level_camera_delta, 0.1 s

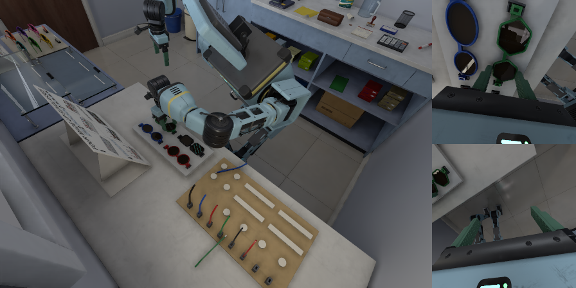R -228 589 960, 0 100 0, -52 0 86, 110. L -172 754 672, 9 99 -8, 68 0 74, 51. Base. Camera 793, 5 80 60, 100 -6 0

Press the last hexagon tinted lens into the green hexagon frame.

R500500500 L500500500500500500509
